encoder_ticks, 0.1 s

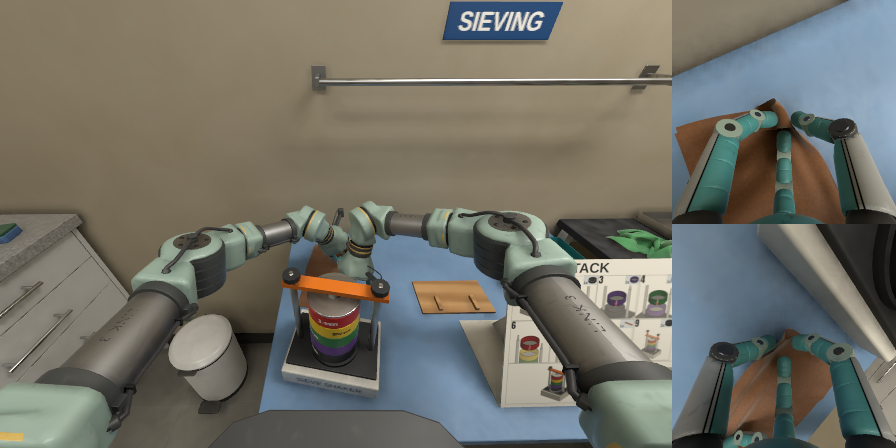R joints 87 13 -106 68 -96 87 113, 536 -35 825, -21 16 -96, -1 99 17, 22, tips 0 -19 147, 16 9 147, -16 9 147. L joints 80 8 -99 52 -104 44 -55, 720 -34 836, 44 -43 -79, -9 -89 44, 18, tips 0 18 146, 15 -8 146, -14 -8 146. Torso joints 339. Base. Head 0 36. Camera 115 0 1389, 81 0 -59, 0 -100 0
3037,2198,838,2820,958,3036,3333,22,0,-19,147,16,9,147,-16,9,147,2957,2138,925,2639,869,2547,1423,18,0,18,146,15,-8,146,-14,-8,146,339,0,0,2048,2049,2457

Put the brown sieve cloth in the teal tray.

3039,2201,838,2822,959,3038,3331,30,0,-24,147,20,12,147,-20,12,147,2958,2134,925,2635,870,2549,1422,29,0,23,146,19,-11,147,-19,-11,147,339,0,0,2048,2049,2455
